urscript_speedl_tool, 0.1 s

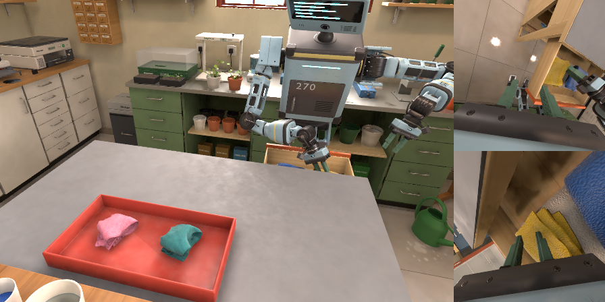R 467 734 1058, 44 80 -41, -58 60 55, 27. L 738 592 1073, -37 93 -5, -93 -36 5, 46. Base. Camera 1476, 1 50 86, 100 -2 0

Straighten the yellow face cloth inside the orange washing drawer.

speedl(in_tool([-0.028, 0.061, -0.085, 0.08, -0.27, -0.30]), a=5) # right
rq_move(194) # right
speedl(in_tool([0.000, 0.000, 0.000, 0.00, 0.00, 0.00]), a=5) # left
rq_move(149) # left
set_base([0.000, 0.000, 0.00])
